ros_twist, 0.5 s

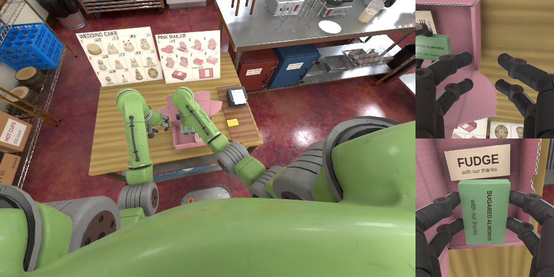R 508 26 892, 0 -1 -100, -100 9 -1, 51, tips 18 -33 147, 18 34 146, -18 33 147, -18 -34 146. L 490 165 982, 17 -11 -98, 4 99 -10, 29, tips 18 22 147, 18 -22 147, -18 -22 147, -18 22 147. Base. Camera 115 12 1604, 40 -9 -91, -19 -98 2

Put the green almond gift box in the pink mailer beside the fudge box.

right_twist: {linear: {x: 0.006, y: 0.045, z: -0.029}, angular: {x: 0.00, y: 0.01, z: 0.10}}
right_gripper: {position: 0.036}
right_thumb: {thumb_x: 0.000, thumb_y: 0.000, thumb_z: 0.000}
right_index: {index_x: 0.000, index_y: 0.000, index_z: 0.000}
right_middle: {middle_x: 0.000, middle_y: 0.000, middle_z: 0.000}
right_ring: {ring_x: 0.000, ring_y: 0.000, ring_z: 0.000}
left_twist: {linear: {x: 0.000, y: 0.000, z: 0.000}, angular: {x: 0.00, y: 0.00, z: 0.00}}
left_gripper: {position: 0.029}
left_thumb: {thumb_x: 0.000, thumb_y: 0.000, thumb_z: 0.000}
left_index: {index_x: 0.000, index_y: 0.000, index_z: 0.000}
left_middle: {middle_x: 0.000, middle_y: 0.000, middle_z: 0.000}
left_ring: {ring_x: 0.000, ring_y: 0.000, ring_z: 0.000}
cmd_vel: {linear: {x: 0.000, y: 0.000}, angular: {z: 0.000}}
